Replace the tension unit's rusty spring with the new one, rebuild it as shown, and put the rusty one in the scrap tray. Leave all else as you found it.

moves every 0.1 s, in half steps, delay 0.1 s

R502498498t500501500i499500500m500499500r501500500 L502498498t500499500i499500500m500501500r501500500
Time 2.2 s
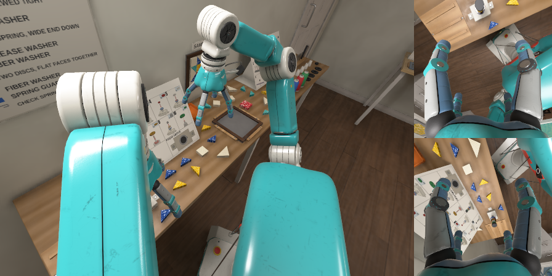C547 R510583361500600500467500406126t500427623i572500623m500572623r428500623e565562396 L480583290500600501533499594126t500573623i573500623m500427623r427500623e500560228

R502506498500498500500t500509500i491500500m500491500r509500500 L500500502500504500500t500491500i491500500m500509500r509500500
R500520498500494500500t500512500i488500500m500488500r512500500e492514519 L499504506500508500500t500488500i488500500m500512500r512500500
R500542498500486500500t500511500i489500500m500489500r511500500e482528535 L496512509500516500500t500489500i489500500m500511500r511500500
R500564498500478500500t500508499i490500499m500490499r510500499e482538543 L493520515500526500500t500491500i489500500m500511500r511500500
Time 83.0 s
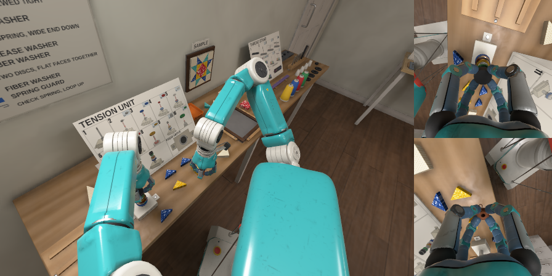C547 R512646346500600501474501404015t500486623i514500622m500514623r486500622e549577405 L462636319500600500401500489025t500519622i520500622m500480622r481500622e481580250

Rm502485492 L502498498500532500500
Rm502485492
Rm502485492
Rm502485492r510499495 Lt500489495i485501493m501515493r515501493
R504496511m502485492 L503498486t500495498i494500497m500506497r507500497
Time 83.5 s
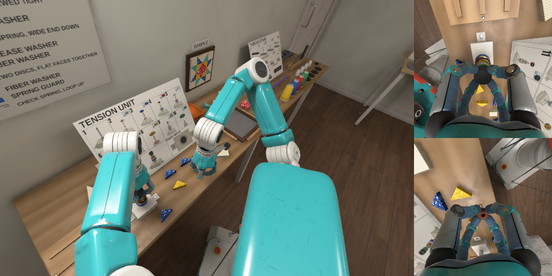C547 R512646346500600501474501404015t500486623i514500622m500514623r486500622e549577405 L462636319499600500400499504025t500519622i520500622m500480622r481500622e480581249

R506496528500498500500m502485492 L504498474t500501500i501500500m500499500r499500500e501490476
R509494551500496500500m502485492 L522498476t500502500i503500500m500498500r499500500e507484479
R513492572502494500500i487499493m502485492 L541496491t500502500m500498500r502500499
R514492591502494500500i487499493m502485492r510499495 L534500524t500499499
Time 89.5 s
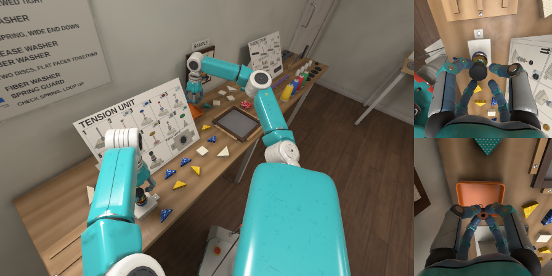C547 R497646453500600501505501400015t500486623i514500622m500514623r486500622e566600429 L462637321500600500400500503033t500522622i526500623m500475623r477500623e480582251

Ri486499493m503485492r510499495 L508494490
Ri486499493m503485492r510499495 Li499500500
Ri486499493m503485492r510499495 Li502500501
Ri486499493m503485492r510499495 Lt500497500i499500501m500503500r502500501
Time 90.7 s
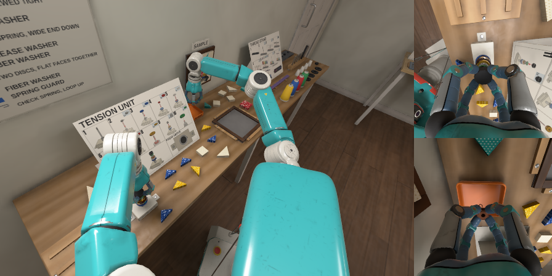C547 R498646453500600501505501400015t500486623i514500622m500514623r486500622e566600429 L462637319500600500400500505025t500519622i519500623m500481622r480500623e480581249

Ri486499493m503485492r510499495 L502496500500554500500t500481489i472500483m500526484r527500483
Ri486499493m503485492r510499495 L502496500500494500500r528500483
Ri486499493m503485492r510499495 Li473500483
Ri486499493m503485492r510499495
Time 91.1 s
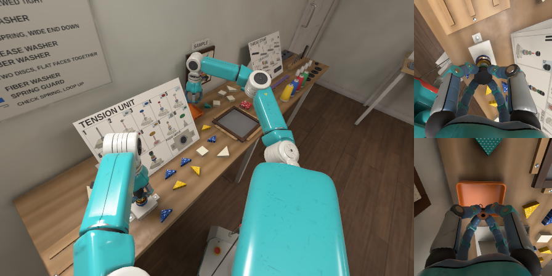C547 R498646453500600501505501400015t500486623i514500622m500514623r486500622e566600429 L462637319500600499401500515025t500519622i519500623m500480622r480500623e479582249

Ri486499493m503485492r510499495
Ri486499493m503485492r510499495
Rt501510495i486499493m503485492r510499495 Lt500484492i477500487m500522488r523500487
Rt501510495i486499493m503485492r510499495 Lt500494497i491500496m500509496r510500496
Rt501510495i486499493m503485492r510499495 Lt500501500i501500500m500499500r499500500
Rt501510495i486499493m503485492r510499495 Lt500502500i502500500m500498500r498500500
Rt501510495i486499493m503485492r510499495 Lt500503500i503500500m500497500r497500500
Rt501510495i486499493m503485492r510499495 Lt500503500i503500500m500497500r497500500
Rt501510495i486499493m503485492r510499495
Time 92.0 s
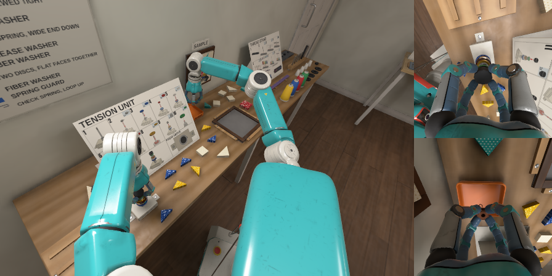C547 R498646453500600501505501400015t500486623i514500622m500514623r486500622e566600429 L462637319500600500401500514032t500523623i522500623m500477623r477500623e479582250

Rt501510495i486499493m503485492r510499495 Lt500501500
Rt501510495i486499493m503485492r510499495 Lt500503500i504500500m500497500r497500500
Rt501510495i486499493m503485492r510499495 L500486498t500508500i509500500m500492500r492500500
Rt501510495i486499493m503485492r510499495 L500472498
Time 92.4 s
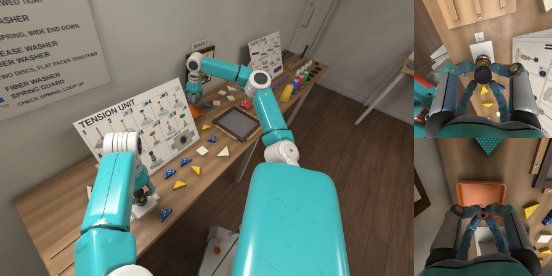C547 R498646453500600501505501400015t500486623i514500622m500514623r486500622e566600429 L462636319500600500401500514040t500527623i526500623m500474623r473500623e480582250

Rt501510495i486499493m503485492r510499495 L499454494
Rt501510495i486499493m503485492r510499495 L499442485
R500508498t501510495i486499493m503485492r510499495 L493446466
R500524498t501510495i486499493m503485492r510499495 L486458446m500499500
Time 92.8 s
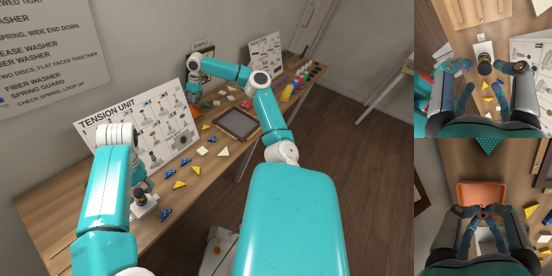C547 R498647453500600501505501400015t500486623i514500622m500514623r486500622e566600429 L461625314500600500401500515051t500532623i533500623m500468623r467500623e481579247

R498546498t501510495i486499493m503485492r510499495 L477468427
R498560498t501510495i486499493m503485492r510499495 L475470419
R500556500t501510495i486499493m503485492r510499495 L478472417e504490429
R502542500t501510495i486499493m503485492r510498495 L480476424e506492438
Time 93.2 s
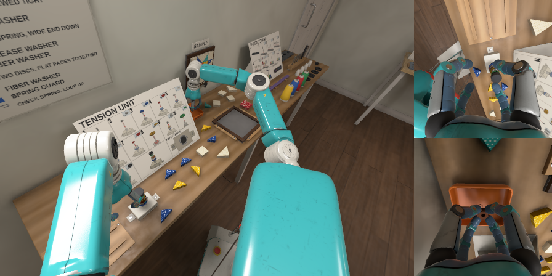C547 R497658453500600501505501400015t500486623i514500622m500514623r486500622e567604431 L456620300500600500401500514051t500532623i533500623m500467623r467500623e481577233

R502530498t501510495i486499493m503485492r510498495 L484482441
R502520498t501510495i486499493m503485492r510498495 L490488461500498500500
Rt501510495i486499493m503485492r510498495 L496492481
R502500500t501510495i486499493m503485492r510498495 L499494494
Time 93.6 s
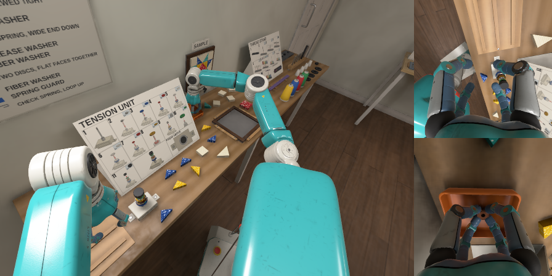C547 R497663452500600501505501400015t500486623i514500622m500514622r486500622e567605431 L453618291500600500401500514051t500532623i533500623m500467623r467500623e481576225

Rt501510495i486498493m503485492r510498495
Rt501510495i486498493m503485492r510498495
R502498500t501510495i486498493m503485492r510498495
Rt501510495i486498493m503485492r510498495
Rt501510495i486498493m503485492r510498495
Rt501510495i486498493m503485492r510498495
Rt501510495i486498493m503485492r510498495
Rt501510495i486498493m503485492r510498495
Rt501510495i486498493m503485492r510498495
Rt501510495i486498493m503485492r510498495
Rt501510495i486498493m503486492r510498495
Rt500505498i493499497m502492497r505499498
Rt500499500i499500500m500499500r501500500
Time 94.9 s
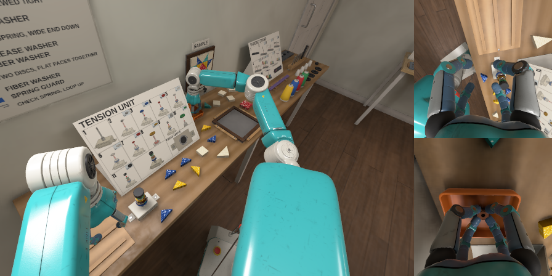C547 R497663452500600501505501400015t500486623i514500622m500514622r486500622e567605431 L453618291500600500401500514051t500532623i533500623m500467623r467500623e481576225

Rt500498500i501500500m500501500r499500500
Rt500497500i503500500m500503500r497500500
Rm500503500r497500500
R500498498t500498500i503500500m500503500
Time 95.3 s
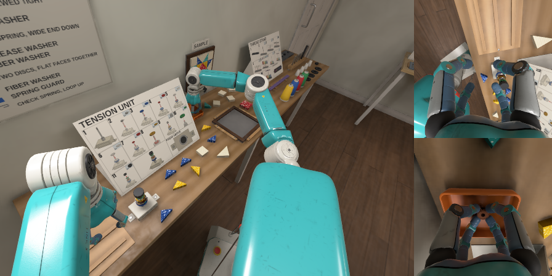C547 R497663453500600501505501400019t500483623i516500623m500516623r484500623e567605431 L453618291500600500401500514051t500532623i533500623m500467623r467500623e481576225

Rt500498500r498500500
Rm500503500r498500500
R502490500
R502476500
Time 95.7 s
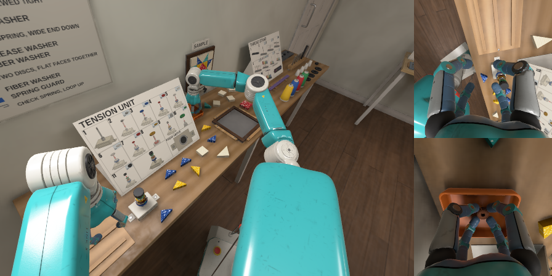C547 R497663452500600501505501400023t500482623i518500623m500518622r482500623e567605431 L453618291500600500401500514051t500532623i533500623m500467623r467500623e481576225

R505452497t500493500i508500500m500507500r493500500
R513428489t500492500r493500500
R521414480
R528412476m500504500
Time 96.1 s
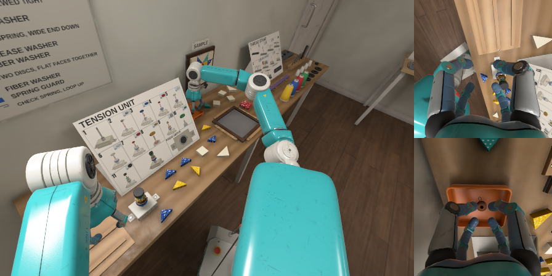C547 R499652451500600501505501400035t500475623i524500623m500524622r476500623e570601431 L453618291500600500401500514051t500532623i533500623m500467623r467500623e481576225

R525424479r498500500
R520444484
R512466490e507486495
hold
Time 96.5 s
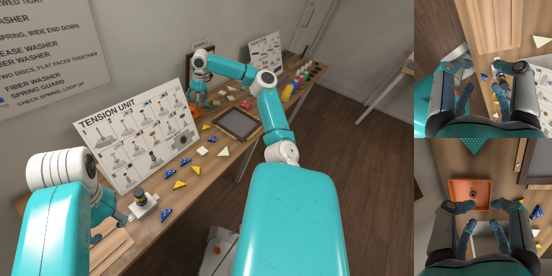C547 R503638447499600501505501400040t500473623i526500623m500527623r474500623e573598430 L453618291500600500401500514051t500532623i533500623m500467623r467500623e481576225

hold
hold
hold
R502496498
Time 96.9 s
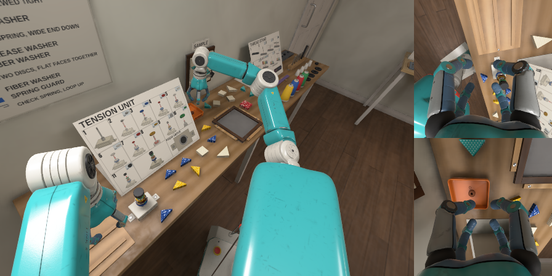C547 R504637447500600501505501400040t500473623i526500623m500527623r474500623e573598430 L453618291500600500401500514051t500532623i533500623m500467623r467500623e481576225

hold
hold
hold
hold
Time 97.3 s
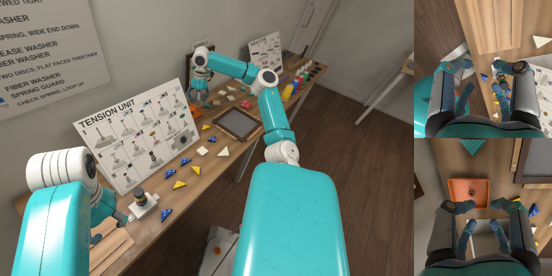C547 R504637447500600501505501400040t500473623i526500623m500527623r474500623e573598430 L453618291500600500401500514051t500532623i533500623m500467623r467500623e481576225

hold
hold
hold
hold
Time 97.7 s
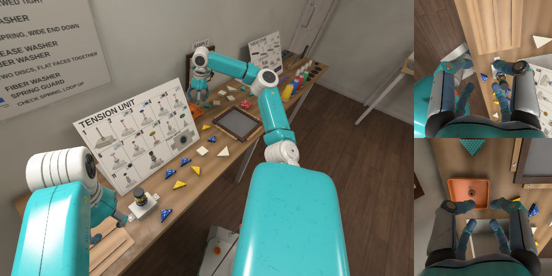C547 R504637447500600501505501400040t500473623i526500623m500527623r474500623e573598430 L453618291500600500401500514051t500532623i533500623m500467623r467500623e481576225

done
